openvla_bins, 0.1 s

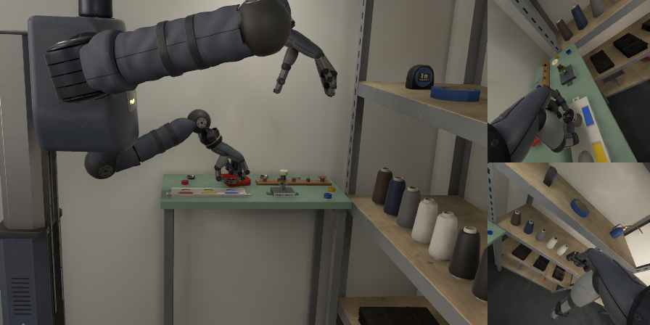R 135 -167 1208, -4 97 25, 100 2 6, 96, tips 15 -12 123, 21 106 124, 4 106 125, -13 107 122, -28 104 102. L -39 65 1667, -4 97 24, -96 3 -28, 13, tips 17 -26 107, 17 -65 108, 6 -44 69, -10 -40 61, -22 -40 56. Base. Camera 511, 4 -97 -25

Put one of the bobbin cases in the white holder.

128 128 128 128 128 128 255 128 128 128 128 128 128 128 128 128 128 128 128 128 128 128 127 133 130 128 128 128 29 128 128 128 128 128 128 128 128 128 128 128 128 128 128 128 128 128 128
